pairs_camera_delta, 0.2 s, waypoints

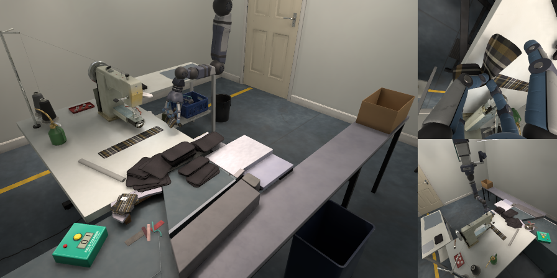R -219 -134 1634, -26 91 32, -80 -2 -60, 0, tips 0 -7 146, 89 0 145, 0 6 146, -99 0 141. Base. Camera 1621, -1 -84 -54

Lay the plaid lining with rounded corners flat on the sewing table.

position x=+2 y=+32 z=-29 rotation rx=+5.0 ry=-2.4 rz=-7.5 thumb thumb_x=+0 thumb_y=+22 thumb_z=-15 index index_x=+1 index_y=+0 index_z=+0 middle middle_x=+0 middle_y=-31 middle_z=-25 ring ring_x=-2 ring_y=+0 ring_z=-1 | base forward=+0 left=+0 turn_left=+0.0
